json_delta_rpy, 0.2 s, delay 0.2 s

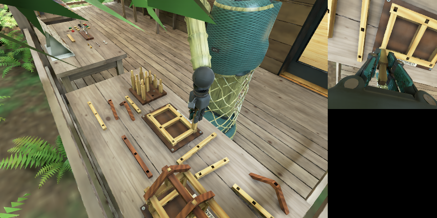R 703 248 122, 1 0 -100, -15 -99 0, 19. Base. Camera 1229 565 743, -50 -52 -69, -72 70 0

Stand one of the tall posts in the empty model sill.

{"arm": {"position": {"x": 0.0, "y": 0.0, "z": 4.9}, "grip": 0.34}}
